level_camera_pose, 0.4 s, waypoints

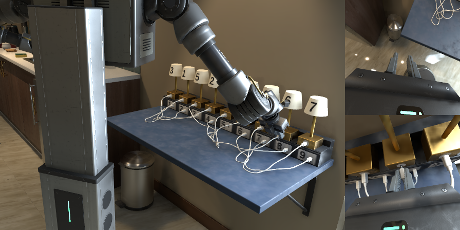R 487 515 1254, 50 76 42, 65 0 -76, 12. L -460 404 1501, 37 82 44, 77 0 -64, 25. Base. Camera 604, 1 33 94, 100 -3 0
R622629563550576542565500424012 L385601625537582544577500436025 B500500500

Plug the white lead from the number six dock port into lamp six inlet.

R624629565550576542565500424000
